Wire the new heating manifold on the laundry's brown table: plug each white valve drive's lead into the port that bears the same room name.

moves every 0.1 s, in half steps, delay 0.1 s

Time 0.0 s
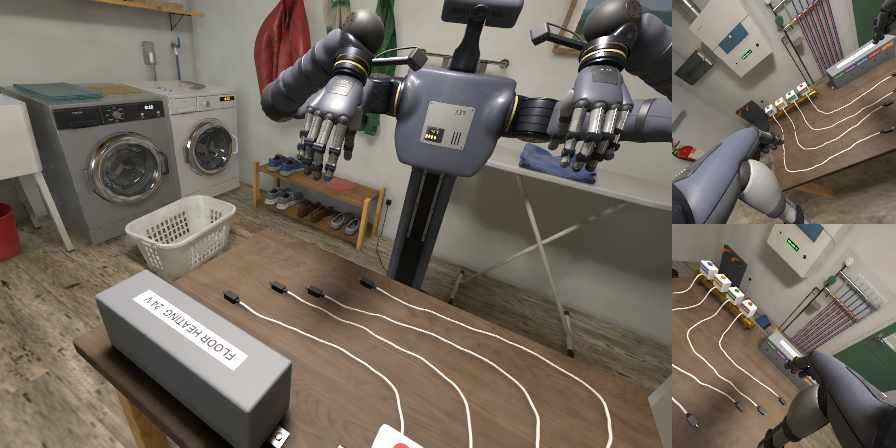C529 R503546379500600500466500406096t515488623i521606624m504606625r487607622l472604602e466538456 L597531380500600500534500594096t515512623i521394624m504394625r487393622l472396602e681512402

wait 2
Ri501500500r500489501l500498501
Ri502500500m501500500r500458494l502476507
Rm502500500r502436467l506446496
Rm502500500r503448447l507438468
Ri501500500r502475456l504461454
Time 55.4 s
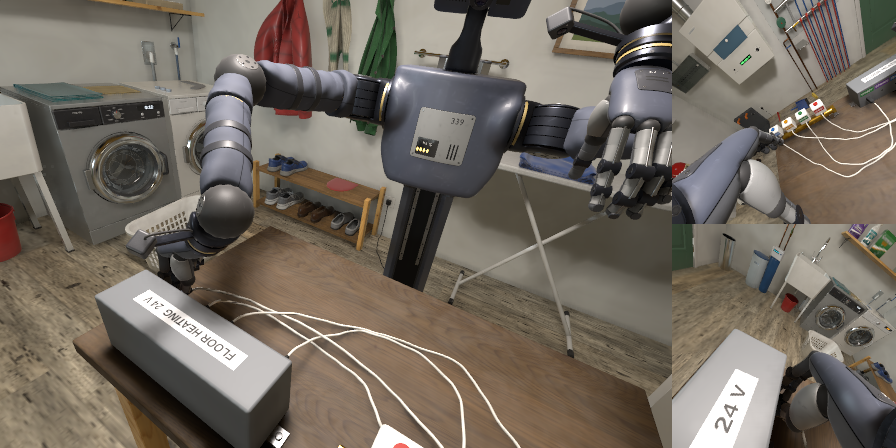C529 R440602352493600493421499561005t514534624i525555626m506553625r490542556l478542551e454523412 L579531339500600500536500593096t515512623i521394624m504394625r487393622l472396602e664512358

R498500486
hold
hold
R497500483
R497500480497500500500
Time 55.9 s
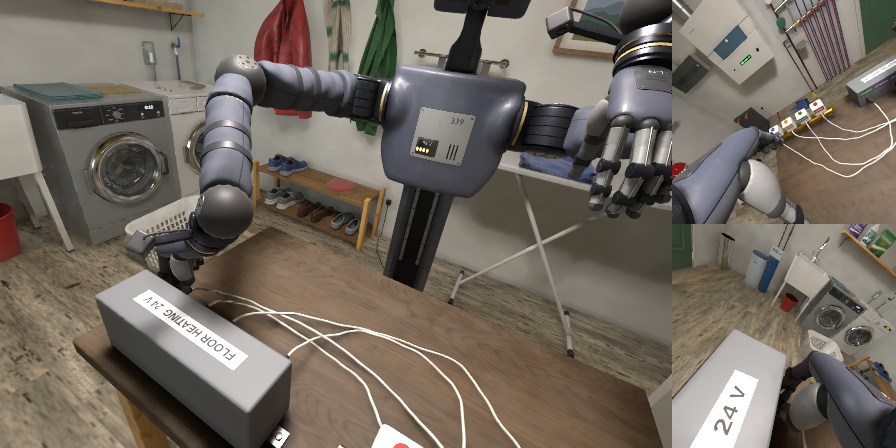C529 R440602352493600493421499562005t514534624i525554627m507553626r490543556l478542551e454523412 L579530339500600500536500593096t515512623i521394624m504394625r487393622l472396602e664512358

R496500478500504500500
R498500476501506498500
R495500476494496501500
R494502478489484505500
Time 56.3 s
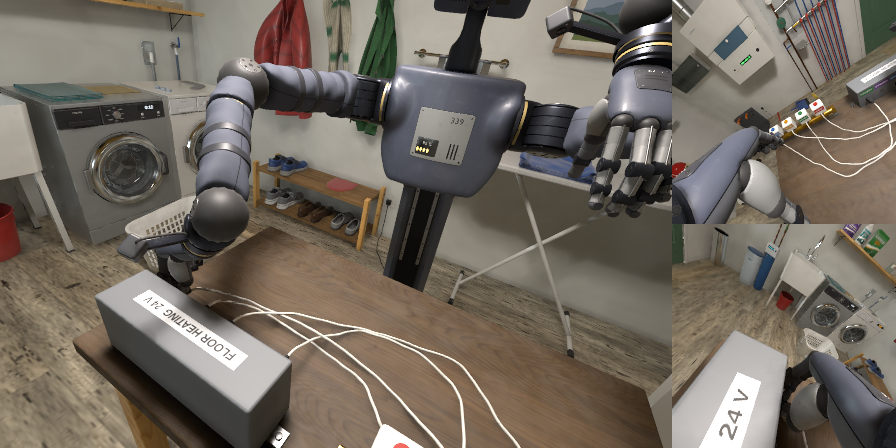C529 R440602352494600495423498564005t512534624i525554627m507553626r490543556l478542551e455524410 L579530339500600500536500593096t515512623i521394624m504394625r487393622l472396602e664512358

R494502478492490504500
R494502474497504500500
hold
R494502474496500499500
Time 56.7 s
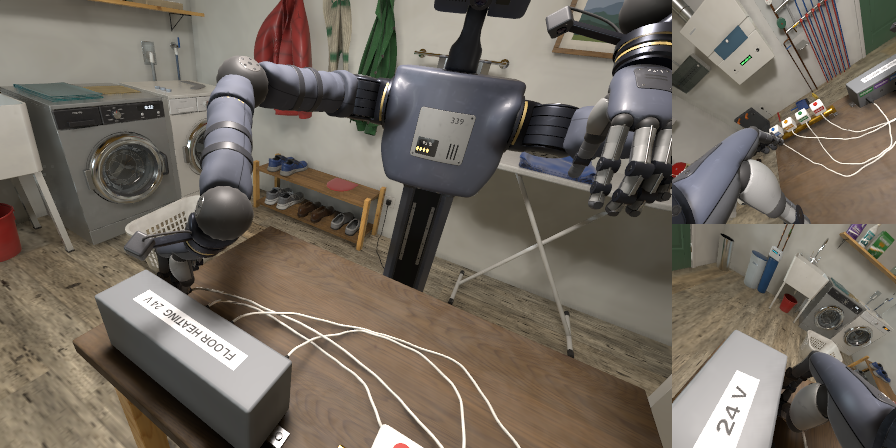C529 R440602352493600494422498562005t512534624i525555627m506553626r490543556l478542551e455524411 L579530340500600500536500593096t515512623i521394624m504394625r487393622l472396602e664512358

Re506494495
hold
hold
R498500486497500500500
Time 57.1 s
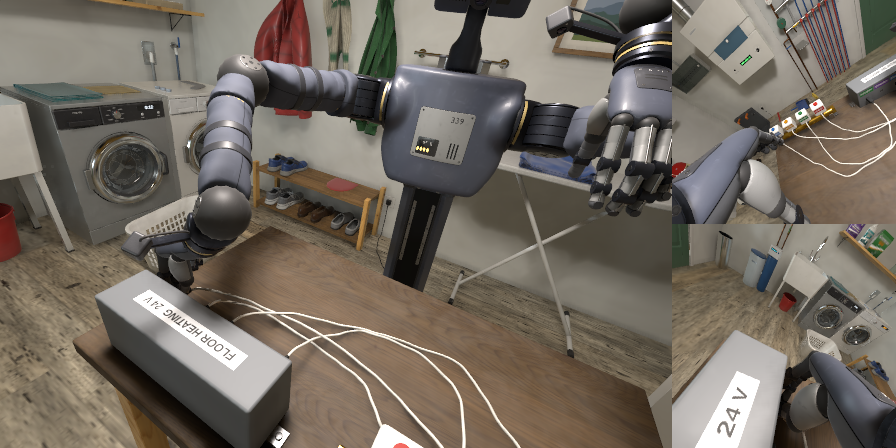C529 R440602352493600494422499563005t512534624i525554627m506553626r490543556l478542551e455523410 L579530340500600500536500593096t515512623i521394624m504394625r487393622l472396602e664512358

R500500497500500500500t507538482i493479491m498480488
R498500499t505529488i495485493m499488492r500499502l500499501
R501500498t503508497i498501498m500504498r500499504l501497503
Rt502492500i499513499m500514500r501496507l501498507
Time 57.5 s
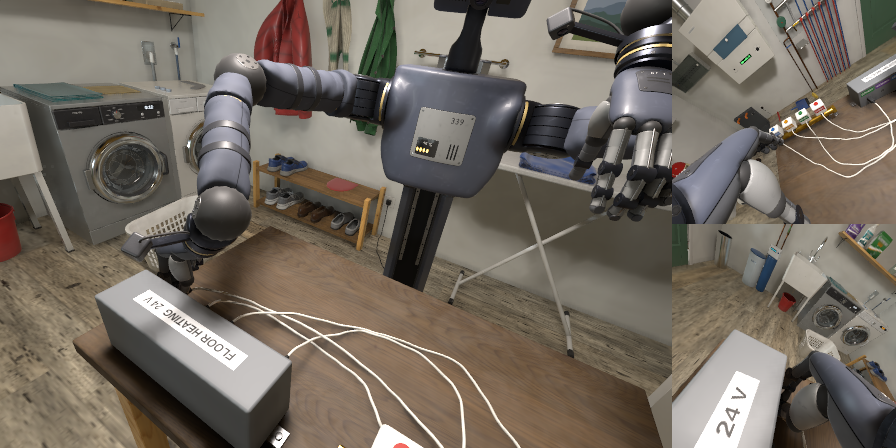C529 R440602352494600495422498563006t514533624i526555627m508553625r490543557l478541552e454523411 L579531338500600500536500593096t515512623i521394624m504394625r487393622l472396602e664512358

R498498499t500490501i498514499m499515500r500498508 L498500499
Rt501489501i499513499m499515501l500500504
Rt500495500i499506499m499506500l500500502
R499500502t500499500i500501500m499501500 L499500502
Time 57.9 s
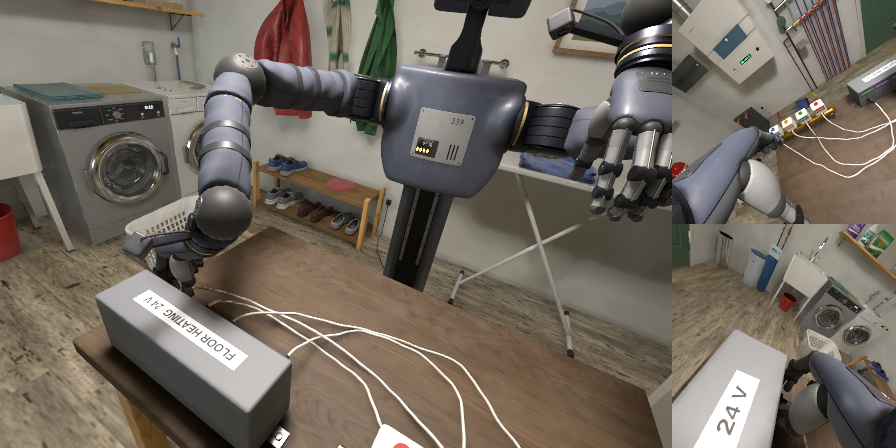C529 R440602352493600494422499562030t515524624i524570625m507570625r490540565l478539558e454522411 L579531338500600500536500593096t515512623i521394624m504394625r487393622l472396602e664512358

Ri500498500r500500501
R500496500t500501500 L500500500
R505478504i500499500 L502500501
R511460515t500499500
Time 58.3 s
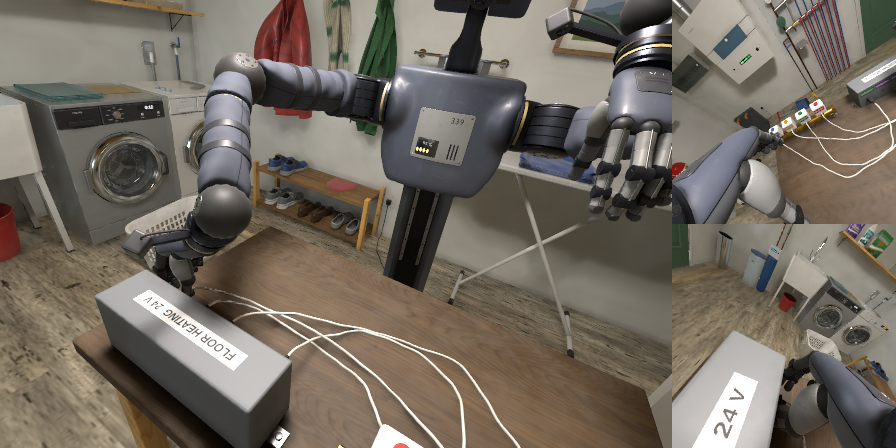C529 R440601353493600494422498563030t515524624i524569625m506569625r490540566l478539559e454522412 L579531338500600500536500593096t515512623i521394624m504394625r487393622l472396602e663512358

R529458541t500499500i500501500
R551464562500498500500t500495500i500505500m500505500
R576468552497492500500t500495500i500506500
R593468533497486500500i500504500
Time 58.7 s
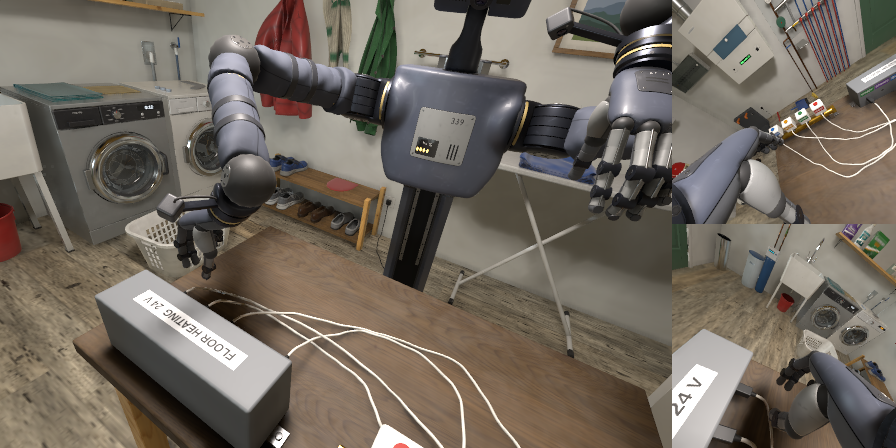C529 R448593362493600493421499561034t515522624i524572625m506572625r490540566l478539559e450516418 L579531339500600500536500593096t515512623i521394624m504394625r487393622l472396602e664512358

R598468514497484500500t500493500i500507500m500507500
R592472505496486502500t500496500i500503500m500504500e525472479
R569480503497490500500t500493500i500507500m500507500e521480481 L501500498
R543486502498492499500i500504500e514490488
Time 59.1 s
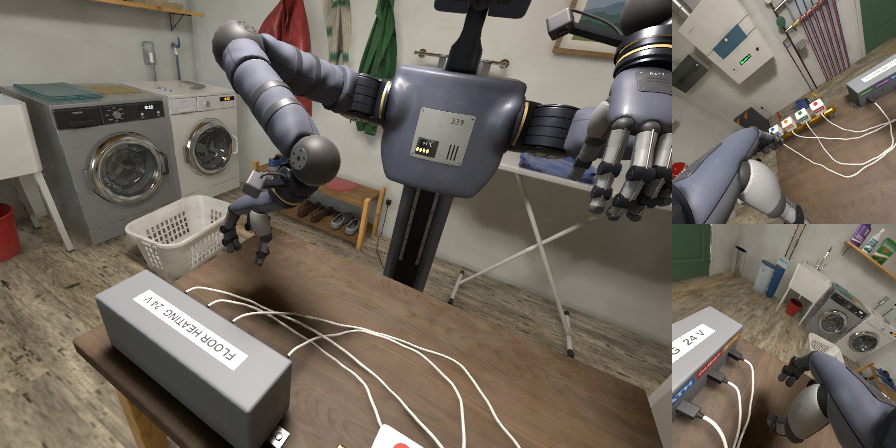C529 R469586365492599489415499552047t515516624i524578625m506578625r490540566l478539559e452510418 L579531338500600500536500593096t515512623i521394624m504394625r487393622l472396602e664512358

R520494502
hold
R500500500500500500500
hold
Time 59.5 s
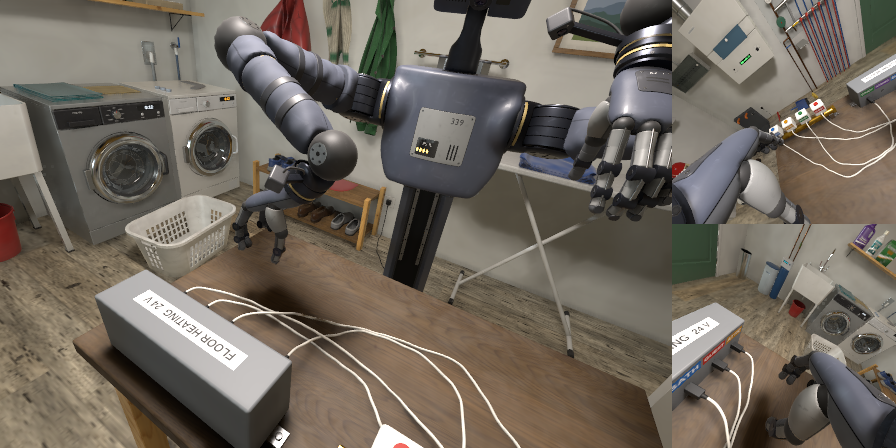C529 R473585365493599488413500550055t515512624i524581625m506582625r490540566l478539559e454508416 L579531338500600500536500593096t515512623i521394624m504394625r487393622l472396602e664512358

hold
hold
hold
hold
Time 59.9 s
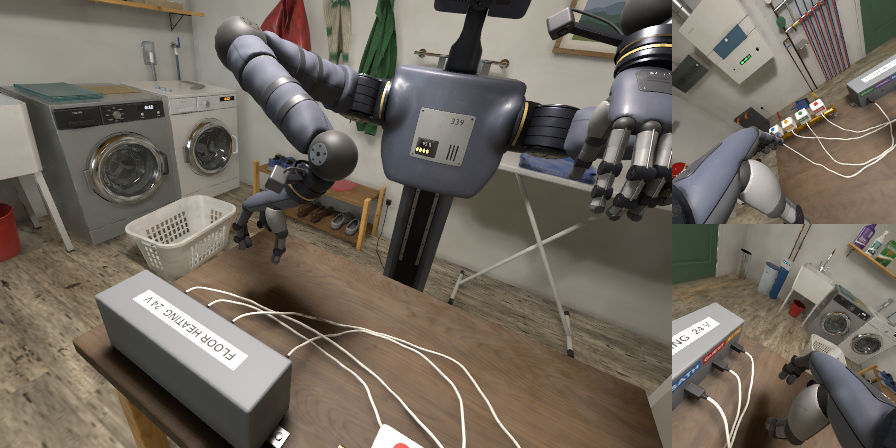C529 R473585365493599488413500550055t515512624i524581625m506582625r490540566l478539559e454508416 L579531338500600500536500593096t515512623i521394624m504394625r487393622l472396602e664512358

hold
hold
hold
hold
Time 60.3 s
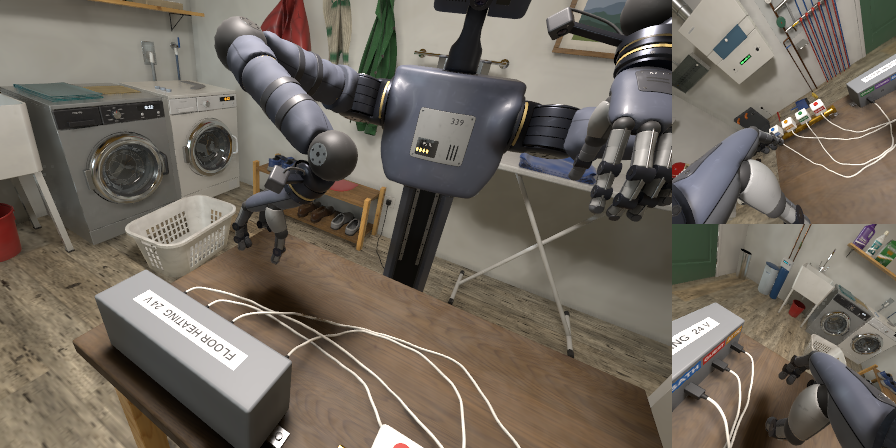C529 R473585365493599488413500550055t515512624i524581625m506582625r490540566l478539559e454508416 L579531338500600500536500593096t515512623i521394624m504394625r487393622l472396602e664512358

done
